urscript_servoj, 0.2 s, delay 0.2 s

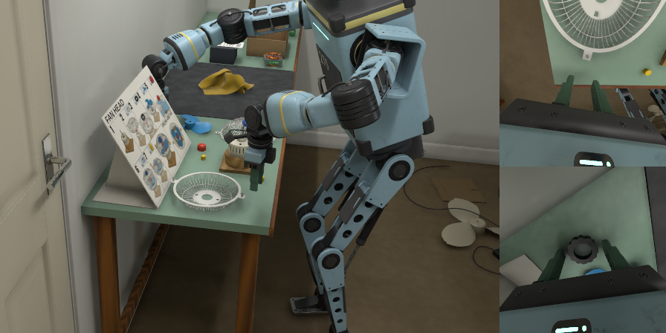R joints 97 19 -108 41 -81 67 -126, 632 -255 15, 0 0 -100, -53 -85 1, 70. L joints 116 64 -121 122 -102 67 30, 383 312 88, 0 0 -100, -49 -87 0, 33. Torso joints 461. Base. Camera 733 1821 991, -19 -86 -48, -98 18 6
servoj([1.6928, 0.3302, -1.8781, 0.7122, -1.4221, 1.1711, -2.1963]) # right
rq_move(93) # right
servoj([2.0189, 1.1098, -2.1137, 2.1226, -1.7776, 1.1671, 0.5312]) # left
rq_move(178) # left
set_torso([0.461])
set_base([0.000, 0.000, 0.0000])

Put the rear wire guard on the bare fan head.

servoj([1.6926, 0.3301, -1.8774, 0.7124, -1.4227, 1.1713, -2.2011]) # right
rq_move(156) # right
servoj([2.0174, 1.1096, -2.1136, 2.1220, -1.7786, 1.1664, 0.5314]) # left
